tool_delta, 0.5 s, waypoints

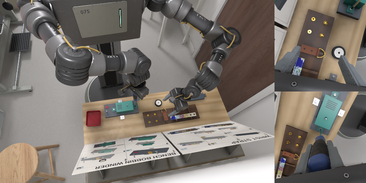R 37 833 381, 0 100 0, -71 0 70, 29. L 215 907 352, -41 91 -11, -26 0 97, 82. Base. Camera 1002, 5 90 44, 100 -5 0

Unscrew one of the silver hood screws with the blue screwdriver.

R500501502500500361473 L500500500 B500500500
